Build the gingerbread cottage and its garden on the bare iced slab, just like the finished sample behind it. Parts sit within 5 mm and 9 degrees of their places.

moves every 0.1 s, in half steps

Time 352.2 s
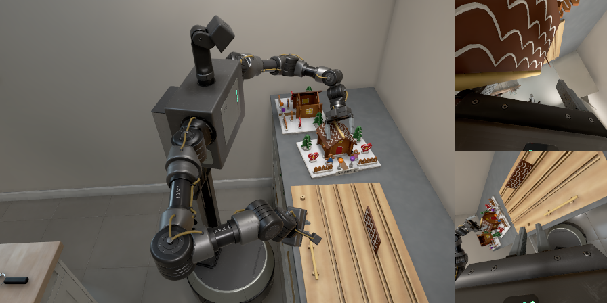C542 R542733407548576544474560424019e452674357 L605757544492553416570443458110e558710634

hold
L520520506504498481500
L521516503
L522502507
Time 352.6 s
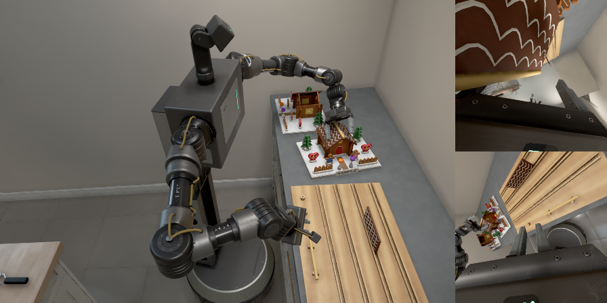C542 R542732407548576544474560424019e452674357 L605756543493553415569441457110e558710634

L518482512
L510450512
L500422504
L493406493
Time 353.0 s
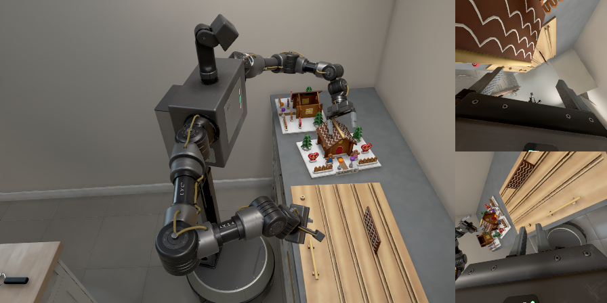C542 R544732409547577544474559424019e452674357 L608748545495553416567439458110e557706637

L489416479501502494460
L495440463501510487460
L502472448502522477460
L508502428502534463460
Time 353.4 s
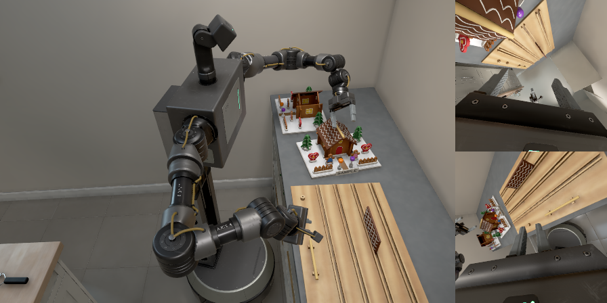C542 R543732408547576544474560424019e452674357 L606735539495555416561435454091e561702635

L508518414504540452460
L505522409504544447460
L505520416504546447469
L505520423504546447500
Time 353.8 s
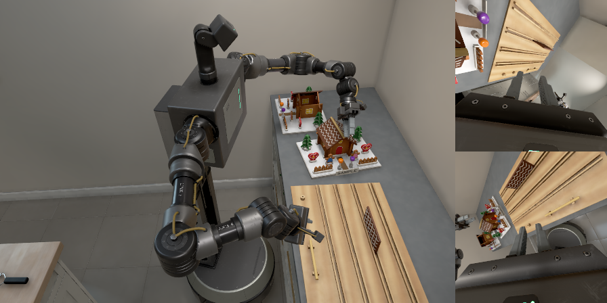C542 R544732408547577544474559424019e452674357 L608738523490559420523423441033e571702620

L505522427506544446500
L506520432504544447500
L507518434504544447500
L509518432504544447500
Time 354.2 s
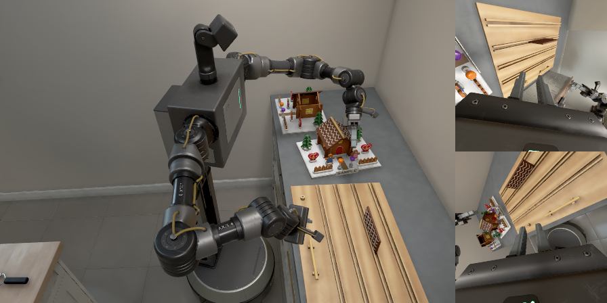C542 R543732408547577544474559424019e452674357 L609743507488566426469427440024e578699606

L508518431506544446500
L508518431505546445500
L508518431504546447500
L508520431504544447500
